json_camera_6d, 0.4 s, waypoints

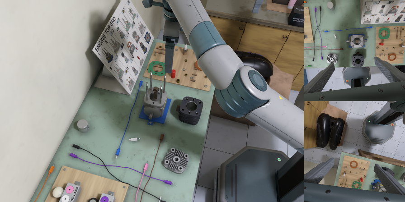R 416 -411 1133, 0 58 81, -17 80 -57, 128. L 67 -161 981, 0 58 81, 17 -80 57, 128. Base. Camera 1924, 0 -58 -82
{"right": {"position": [0.416, -0.411, 1.133], "rotation": [0.985, 0.142, -0.102, -0.175, 0.802, -0.571], "gripper": 0.128}, "left": {"position": [0.067, -0.161, 0.981], "rotation": [-0.985, -0.140, 0.101, 0.172, -0.803, 0.571], "gripper": 0.128}, "base": [0.000, 0.000, 0.000]}

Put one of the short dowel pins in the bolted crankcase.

{"right": {"position": [0.419, -0.411, 1.132], "rotation": [0.985, 0.143, -0.100, -0.174, 0.802, -0.571], "gripper": 0.128}, "left": {"position": [0.070, -0.162, 0.978], "rotation": [-0.985, -0.141, 0.099, 0.172, -0.803, 0.571], "gripper": 0.128}, "base": [0.040, -0.028, -0.117]}
